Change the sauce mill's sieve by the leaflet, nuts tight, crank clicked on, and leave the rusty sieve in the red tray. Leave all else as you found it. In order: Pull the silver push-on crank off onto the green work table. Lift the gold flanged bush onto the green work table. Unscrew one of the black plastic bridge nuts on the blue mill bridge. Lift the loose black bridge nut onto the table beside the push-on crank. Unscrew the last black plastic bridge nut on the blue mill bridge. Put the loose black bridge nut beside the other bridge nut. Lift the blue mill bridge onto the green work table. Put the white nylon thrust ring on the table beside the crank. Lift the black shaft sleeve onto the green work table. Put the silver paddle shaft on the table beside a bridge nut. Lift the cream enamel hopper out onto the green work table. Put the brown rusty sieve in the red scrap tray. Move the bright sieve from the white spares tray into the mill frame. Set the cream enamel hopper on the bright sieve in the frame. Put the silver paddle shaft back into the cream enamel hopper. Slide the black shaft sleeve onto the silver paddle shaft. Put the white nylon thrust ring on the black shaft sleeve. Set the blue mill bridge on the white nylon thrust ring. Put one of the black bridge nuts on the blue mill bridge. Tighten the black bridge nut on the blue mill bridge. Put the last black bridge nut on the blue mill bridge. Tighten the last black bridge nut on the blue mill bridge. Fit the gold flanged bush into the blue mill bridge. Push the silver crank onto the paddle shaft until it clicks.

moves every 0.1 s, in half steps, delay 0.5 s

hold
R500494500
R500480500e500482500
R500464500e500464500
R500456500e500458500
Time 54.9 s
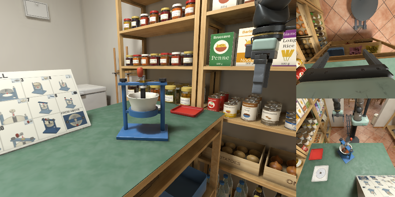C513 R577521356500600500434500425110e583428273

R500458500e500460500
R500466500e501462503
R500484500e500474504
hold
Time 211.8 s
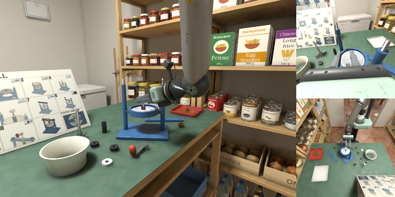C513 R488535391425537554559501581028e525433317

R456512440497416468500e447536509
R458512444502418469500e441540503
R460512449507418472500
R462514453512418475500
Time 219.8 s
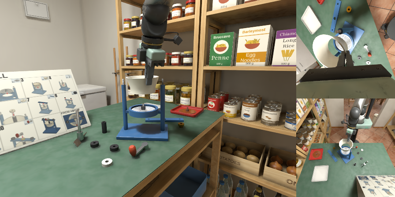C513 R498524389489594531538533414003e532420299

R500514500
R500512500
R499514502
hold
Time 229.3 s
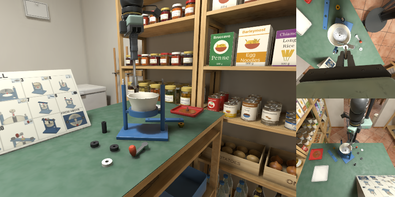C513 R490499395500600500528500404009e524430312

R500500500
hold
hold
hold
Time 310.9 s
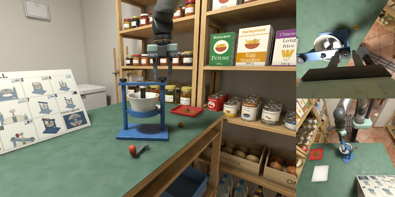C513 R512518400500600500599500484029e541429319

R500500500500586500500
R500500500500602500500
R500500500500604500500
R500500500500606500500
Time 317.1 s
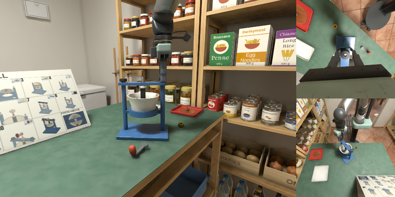C513 R513519400500600500522500402042e535429317

R500500500500440500500
R500502500500480500460
R500502500500498500460
R500500500500502500466
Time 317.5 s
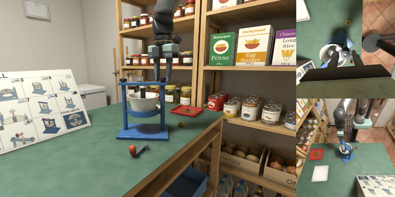C513 R513519400500600500586500449042e540429319

hold
R500500500500508500500
R500500500500546500500
R500500500500586500500e477498492
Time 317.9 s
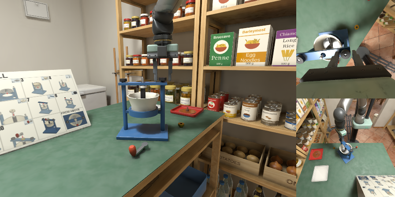C513 R512519400500600500599500484034e542429319

R500500500500602500500
R500500500500606500500
R500500500500606500500
R500500500500606500500
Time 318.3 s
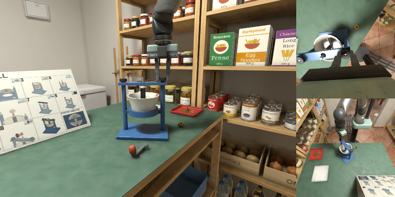C513 R512519400500600500598500481027e541429319

R500500500500606500500
R501500498500606500500
R501500498500606500500
R501500498500604500500
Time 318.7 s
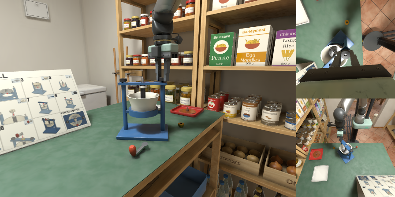C513 R512519400500600500561500420027e536429318

R501500498500606500500e470506492
R501500498500606500500
R501500498501606498500
R501500498501606498500
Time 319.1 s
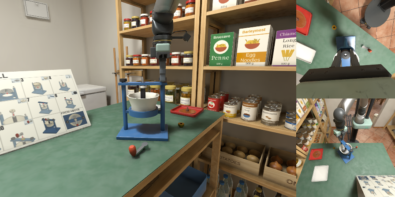C513 R512519400500600500483500401027e532430316

R501500498500606500500
R501500498500606500500
R501500498498604499500
R501500498498604499500
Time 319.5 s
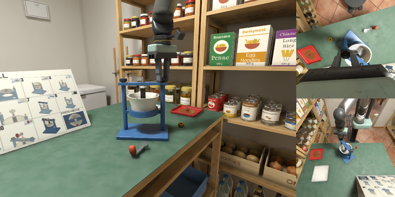C513 R512519400500600500411500454027e525431315

R501500498500606500500e466514495
R501500498500606500500
R499500497498606499500
R501500498498606499500
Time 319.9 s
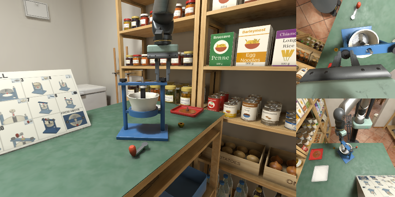C513 R512519400500600500406500533027e519433314

R500500500500606500500
R498500499500604500500
R498500499500604500500
R500500500500598500500
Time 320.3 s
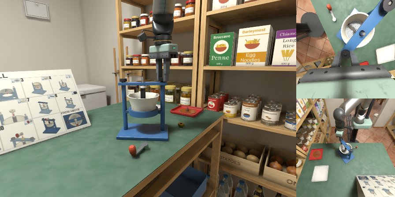C513 R513519400500600500460500592027e512436312

R500500500500560500500e478518499
R500500500500520500500
hold
hold
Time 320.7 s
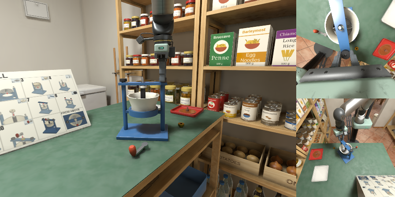C513 R513519400500600500539500592027e506440312

R500500500500500500515
hold
hold
hold
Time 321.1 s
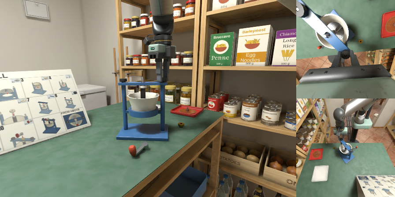C513 R513519400500600500570500571027e503442311

R500500500500476500500
R500500500500432500500
R500500500500404500500
R500500500500396500500
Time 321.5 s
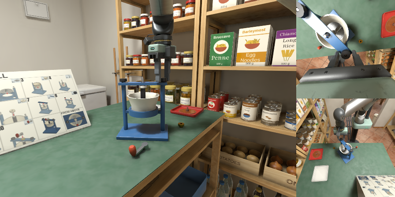C513 R512519400500600500570500571042e503442311

R500500500498394499500
R500500500500394500500
R500500500500394500500
R501500498500394500500
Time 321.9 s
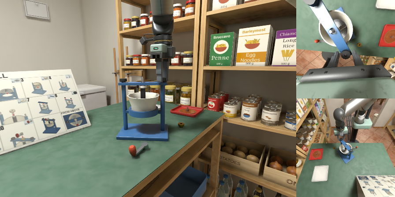C513 R513519400500600500532500595042e507439312

R500500500500396500500e523488504
R500500500500396500500
R500500500500394500500
R502500501500394500500
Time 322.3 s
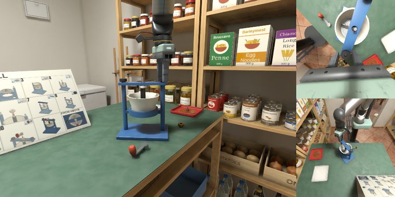C513 R512519400500600500462500592042e513436312

R500500500500394500500
R498498499500394500500
R500500500500394500500
R500500500500394500500
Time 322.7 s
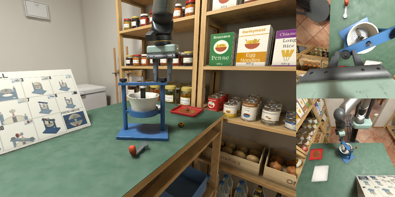C513 R513519400500600500403500526042e520433314

R500500500500396500500
R500500500500396500500
R500500500500394500500e516498504
R500500500500394500500
